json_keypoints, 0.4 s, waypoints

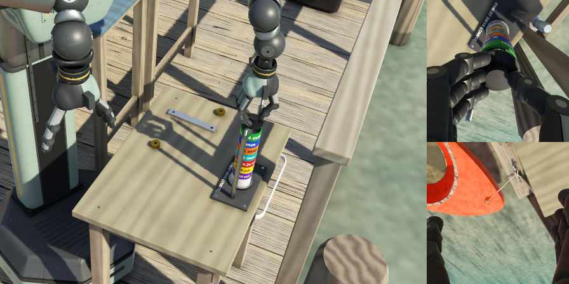R 497 -244 433, 0 0 -100, 0 100 0, 126, tips 0 -75 145, 23 74 147, 0 74 147, -23 74 147. L 585 246 274, 1 0 -100, 58 82 0, 22, tips 0 20 145, 23 -17 146, 0 -20 147, -23 -17 146. Base. Camera 1297 -751 1334, -46 55 -70, 69 72 11
{"right": {"points": [496.8, -244.5, 552.6, 496.6, -317.5, 432.6, 496.7, -171.4, 432.6], "thumb": [0.0, -75.3, 145.1], "index": [23.0, 73.6, 146.7], "middle": [0.0, 73.6, 146.7], "ring": [-23.0, 73.6, 146.7]}, "left": {"points": [584.4, 246.2, 394.2, 597.4, 263.7, 274.3, 572.8, 229.0, 274.1], "thumb": [0.0, 19.9, 144.7], "index": [23.0, -16.9, 146.1], "middle": [0.0, -20.2, 146.9], "ring": [-23.0, -17.1, 145.9]}, "base": [0.0, 0.0, 0.000]}

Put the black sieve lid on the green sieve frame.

{"right": {"points": [496.8, -244.4, 552.5, 496.7, -317.4, 432.5, 496.8, -171.3, 432.5]}, "left": {"points": [584.0, 247.0, 376.4, 592.5, 258.2, 256.4, 577.0, 236.3, 256.3], "thumb": [0.0, 15.0, 143.7], "index": [23.0, -14.9, 146.1], "middle": [0.0, -14.4, 145.9], "ring": [-23.0, -16.1, 145.9]}, "base": [-0.1, -0.1, 0.000]}
